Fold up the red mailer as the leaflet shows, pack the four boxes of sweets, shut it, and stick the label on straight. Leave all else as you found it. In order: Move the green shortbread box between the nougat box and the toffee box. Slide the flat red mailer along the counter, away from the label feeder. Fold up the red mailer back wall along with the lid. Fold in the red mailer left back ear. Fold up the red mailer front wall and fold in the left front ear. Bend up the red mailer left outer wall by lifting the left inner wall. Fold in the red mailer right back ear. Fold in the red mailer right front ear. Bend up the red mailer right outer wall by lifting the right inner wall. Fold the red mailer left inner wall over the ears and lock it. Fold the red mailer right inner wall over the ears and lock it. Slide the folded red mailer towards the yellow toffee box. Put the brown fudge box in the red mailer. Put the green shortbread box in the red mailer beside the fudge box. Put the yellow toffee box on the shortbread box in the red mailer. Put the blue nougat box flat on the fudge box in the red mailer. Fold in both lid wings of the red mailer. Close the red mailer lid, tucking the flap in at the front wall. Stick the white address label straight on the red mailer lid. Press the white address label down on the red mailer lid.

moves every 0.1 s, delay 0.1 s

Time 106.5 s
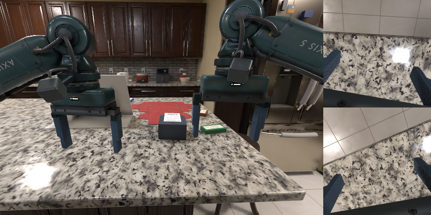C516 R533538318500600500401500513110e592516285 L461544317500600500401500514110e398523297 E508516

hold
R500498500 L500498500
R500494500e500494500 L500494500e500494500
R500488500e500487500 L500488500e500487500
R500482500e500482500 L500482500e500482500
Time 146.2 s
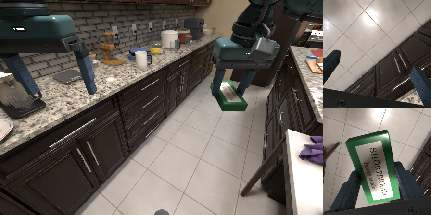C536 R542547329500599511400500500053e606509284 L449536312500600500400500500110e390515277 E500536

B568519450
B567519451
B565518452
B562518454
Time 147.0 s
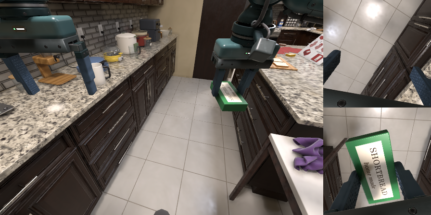C536 R542547329500599510400500500053e606509284 L449536312500600500400500500110e390515279 E500536

B544513468
B539512471
B534510475
B528509479
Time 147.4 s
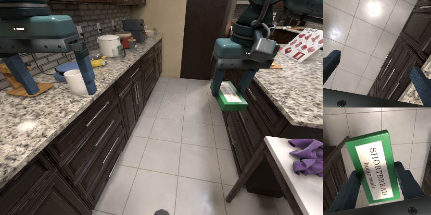C536 R542547329500599510400500500053e605509285 L449536312500600499400500500110e390515283 E500536

B522507483
B517505487
B511504492
hold
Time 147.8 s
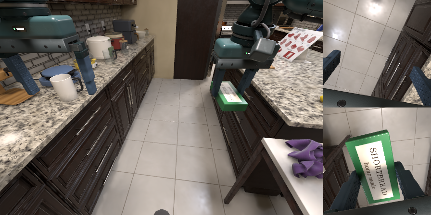C536 R542547329500599510400500500053e605509285 L449536312500600499400500500110e389515283 E500536

hold
hold
hold
hold
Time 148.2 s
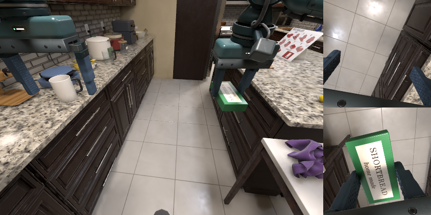C536 R542547329500599511400500500053e605509286 L449536312500600500400500500110e389515284 E500536

hold
hold
hold
E500509
E500523
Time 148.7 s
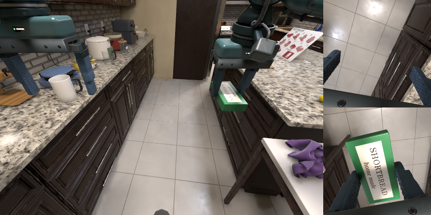C536 R542547329500599511400500500053e605509286 L449536312500600500400500500110e389515283 E500536

E500531
E500525
hold
hold
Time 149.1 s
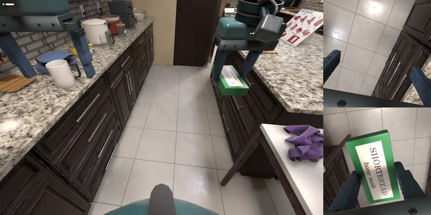C542 R542545330500599511400500500053e605507286 L449534313500600500400500500110e389513284 E500542

hold
hold
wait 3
B502500500
B507499500
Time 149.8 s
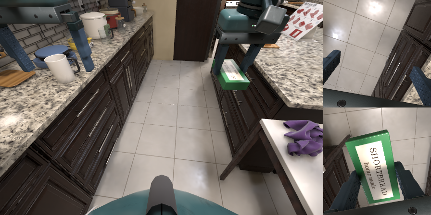C543 R542545330500599511400500500053e605507287 L449534313500600500400500500110e389513284 E500543

B513498499
B519498499
B524498499
B528497499
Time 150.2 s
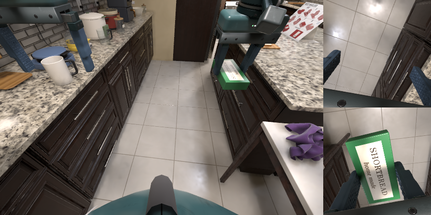C543 R542545330500599511400500500053e605507287 L449534313500600500400500500110e389513285 E500543

B533496499
B538496499
B542495498
B546495498
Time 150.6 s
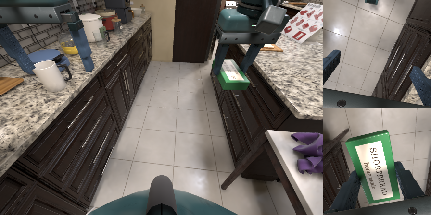C543 R542545330500599511400500500053e605507285 L449534313500600500400500500110e389513282 E500543

B550494498
B554494498
B557494498
B560493497
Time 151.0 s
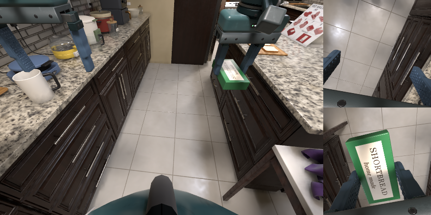C543 R542545330500599511400500500053e605507284 L449534313500600500400500500110e389513281 E500543

B563493497
B566493497
B568492498
B570492498
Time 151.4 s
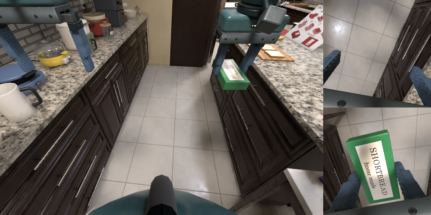C543 R542545330500599511400500500053e605507283 L449534313500600500400500500110e389513281 E500543

B571492497
B572492497
B572492497
B573492497
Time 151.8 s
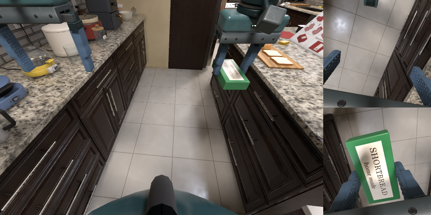C543 R542545330500599511400500500053e605507283 L449534313500600500400500500110e389513280 E500543

B573492497
B573492497
B571492497
B569492497
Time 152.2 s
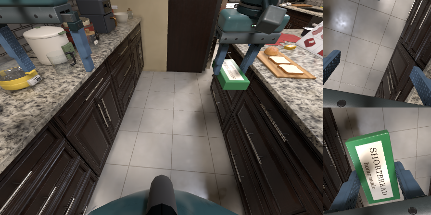C543 R542545330500599510400500500053e605507283 L449534313500600500400500500110e389513280 E500543

B568492497
B566492497
B564493498
B562493498
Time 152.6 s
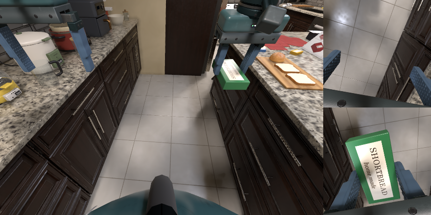C543 R542545330500599510400500500053e605507283 L449534313500600500400500500110e389513281 E500543

B559494498
B555494497
B550494497
B547494498
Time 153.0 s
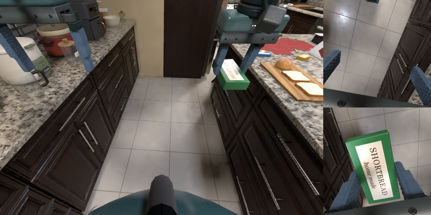C543 R542545330500599510400500500053e605507284 L449534313500600500400500500110e389512281 E500543

B543495499
B539496499
B534497499
B529497499
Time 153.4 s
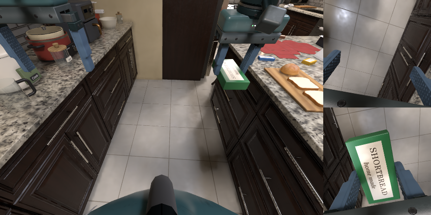C543 R542545330500599510400500500053e605507285 L449534313500600500400500500110e389513282 E500543

B524497499
B519498499
B514498499
B509499499
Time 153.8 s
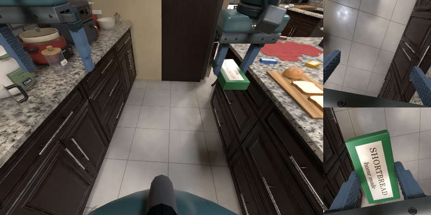C543 R542545330500599510400500500053e605507286 L449534313500600500400500500110e389512283 E500543

B504500500
B504500500
B508499500
B514499499
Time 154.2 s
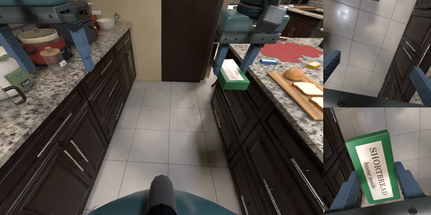C543 R542545330500599511400500500053e606507287 L450534313500600500400500500110e390513285 E500543

B520499499
B526499499
B531499499
B537498498
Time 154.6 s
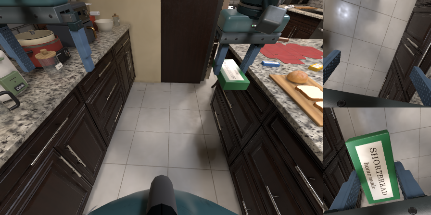C543 R542545330500599511400500500053e606507287 L449534313500600500400500500110e389513285 E500543

B542498498
B546497498
B550497497
B555497497
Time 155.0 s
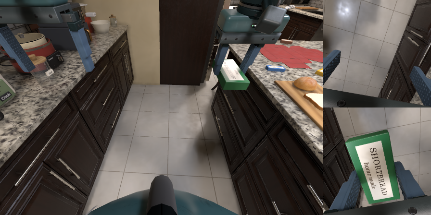C543 R542545330500599511400500500053e605507284 L449534313500600500400500500110e389513282 E500543

B559497497
B562497497
B565497497
B567497497
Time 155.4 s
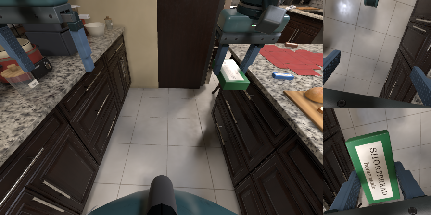C543 R542545330500599511400500500053e605507283 L449534313500600500400500500110e389513281 E500543

B569497497
B571496497
B572496497
B572496496
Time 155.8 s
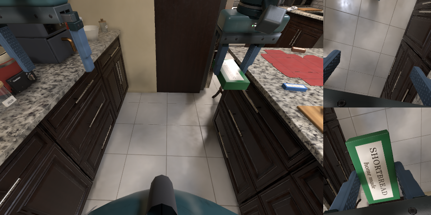C543 R542545330500599511400500500053e605507283 L449534313500600500400500500110e389513280 E500543

B572496496
B572496497
B571497497
B569497496
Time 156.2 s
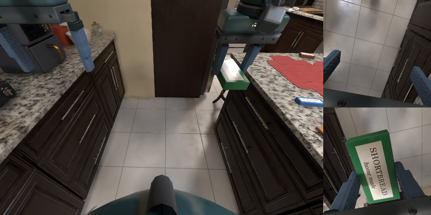C543 R542545330500599510400500500053e605507283 L449534313500600500400500500110e389513280 E500543

B567496496
B565496497
B563497497
B560497497
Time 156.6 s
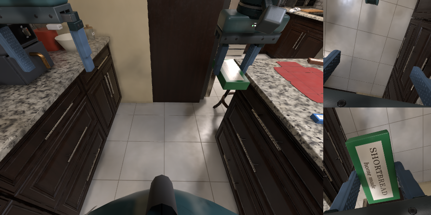C543 R542545330500599510400500500053e605507283 L449534313500600500400500500110e389513281 E500543

B555497498
B551498498
B547498498
B542498498
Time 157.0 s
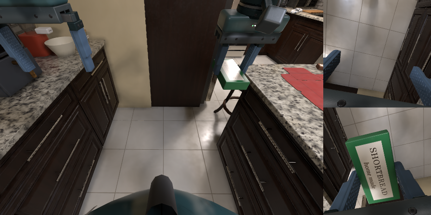C543 R542545330500599510400500500053e605507284 L449534313500600500400500500110e389513282 E500543

B537498498
B532498498
B527498499
B521499499
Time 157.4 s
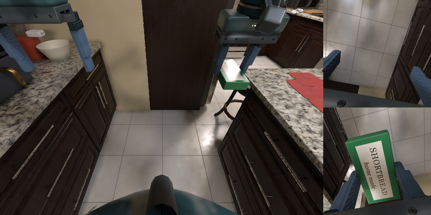C543 R542545330500599510400500500053e605507285 L449534313500600500400500500110e389513283 E500543

B515500499
B508500500
B503500500
B503501496
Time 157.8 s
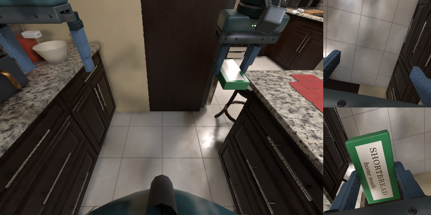C543 R542545330500599510400500500053e606507286 L449534313500600500400500500110e390513284 E500543

B507504489
B512506483
B518509476
B523511470
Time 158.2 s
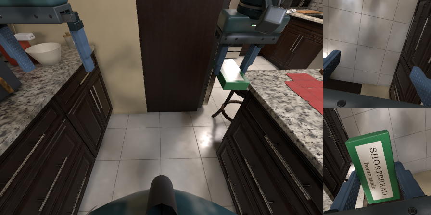C543 R542545330500599511400500500053e605507287 L449534313500600500400500500110e389513285 E500543

B527513463
B531515457
B535517451
B539518446
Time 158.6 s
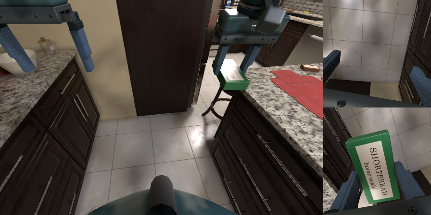C543 R542545330500599511400500500053e605507287 L449534313500600500400500500110e389513281 E500543

B543520441
B547521436
B550522432
B552523429
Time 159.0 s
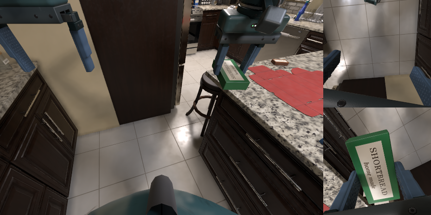C543 R542545330500599511400500500053e606507287 L449534313500600500400500500110e390513285 E500543

B554525425
B556525423
B559526421
B560526418
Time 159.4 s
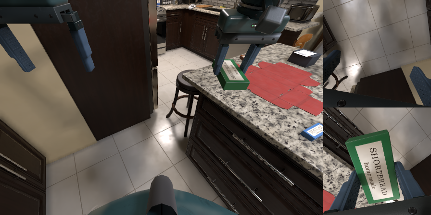C543 R542545330500599511400500500053e605507287 L450534313500600500400500500110e390513278 E500543

B561526417
B561527417
B561527417
B560526417
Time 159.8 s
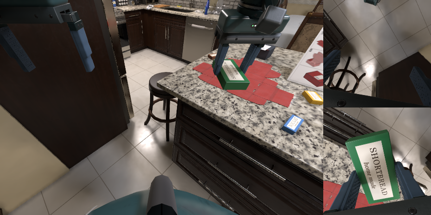C543 R542545330500599511400500500053e606507287 L450534313500600500400500500110e390513285 E500543

B560526419
B559526420
B557525423
B554524425
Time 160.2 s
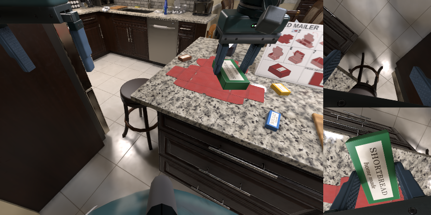C543 R542545330500599511400500500053e605507287 L450534313500600500400500500110e390513278 E500543

B552523429
B549522432
B546521437
B543520441
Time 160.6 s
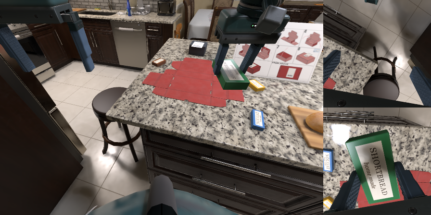C543 R542545330500599510400500500053e605507287 L450534313500600499400500500110e389513279 E500543

B539519446
B534517452
B530515458
B526512464
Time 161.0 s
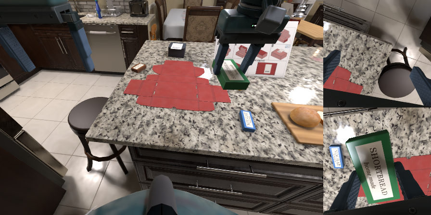C543 R542545330500599510400500500053e605507286 L449534313500600499400500500110e390512281 E500543

B522510469
B517508476
B512507483
B507504490
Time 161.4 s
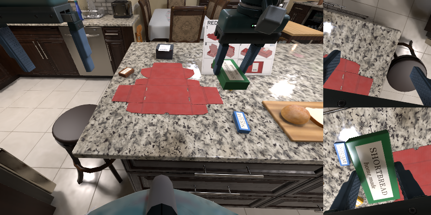C543 R542545330500599510400500500053e605507286 L449534313500600499400500500110e389512283 E500543

hold
hold
hold
hold
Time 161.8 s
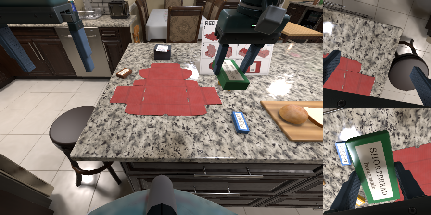C543 R542545330500599511400500500053e605507287 L449534313500600500400500500110e389513285 E500543

hold
hold
hold
R514511511500502500500
R528522522499504500500
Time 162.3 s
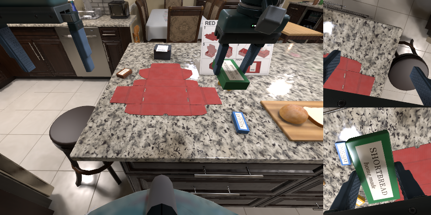C543 R542545330500599511400500500053e605507287 L449534313500600500400500500110e389513285 E500543

R534527526498504501500
R534526526499504501500
R533525525499504500500
R533526525499504499500
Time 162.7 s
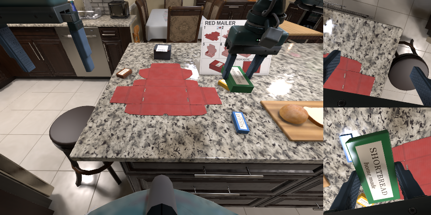C543 R555555341500600509400499506053e611515286 L449534313500600500400500500110e389513284 E500543

R533526526499505500500e504510500
R533526526499505500500
R532525525500504500500
R532526525500504500500
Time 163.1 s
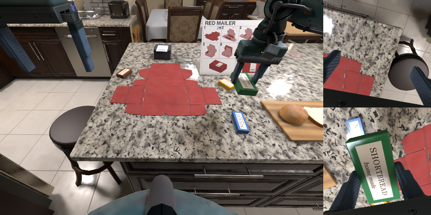C543 R570567352500600506401499513053e612520286 L449534313500600500400500500110e389513284 E500543

R533526525499504500500
R533526526499504500500
R532525526499504500500
R531525525500505499500
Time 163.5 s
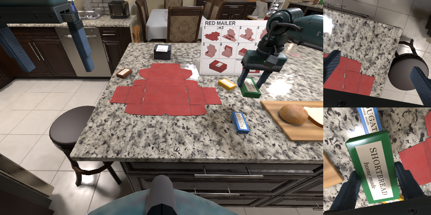C543 R585579363500600505402499519053e611526290 L449534313500600500400500500110e389513284 E500543

R526526521500504499500
R520528517500503500500
R512529511
R506529505
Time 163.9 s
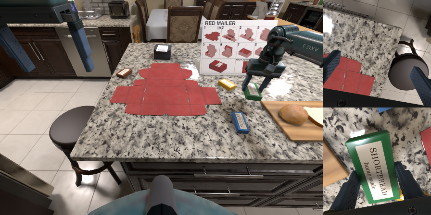C543 R597591373501600503403500525053e605532296 L449534313500600500400500500110e389513284 E500543

R501527502
R500524501500500500500
R500519501
R499514500
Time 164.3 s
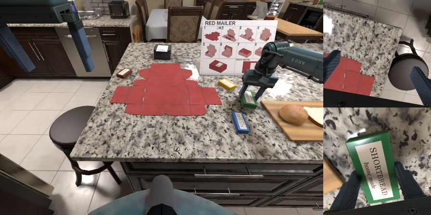C543 R598604374501600503403500526053e604539298 L449534313500600500400500500110e389513284 E500543

R499508500
hold
hold
hold
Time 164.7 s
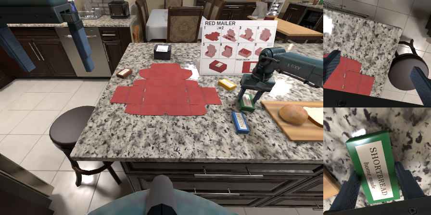C543 R598606374501600504403500526053e604540298 L449534313500600500400500500110e390513285 E500543

R500501499499500500519 L501514525505500500486e500495497
R500498500 L502527550511501500473e501496499
R499483501 L502532558513502499500e503505506
R496467503501500500494 L503532558513502499470e505512512
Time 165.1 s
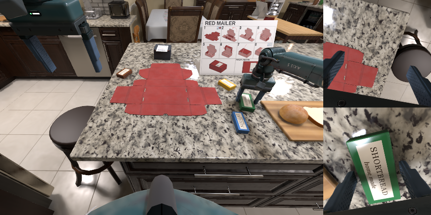C543 R598606374501600503403500526071e603540298 L450541326501600509400500501094e390511284 E500543

R487468511506498500500 L503532558513501499500e507514514
R478480521512495500478 L503531558514501500475
R470491529516494499500 L503532558514501500500
R465496532518494499480e494496504 L503531558514502500479
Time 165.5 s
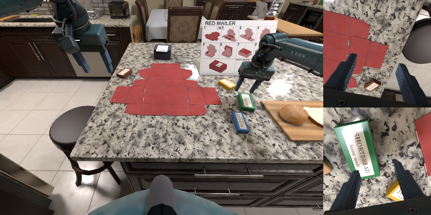C543 R591594381501599516402498521048e604535298 L452555352502596528400501503058e393517290 E500543

R462497534519494498500 L502531558514502500500
R463497535520494498480 L503531558514501499481
R463497534519494498500 L503531558514501499500
R464497534519494497483 L503530558514502500481
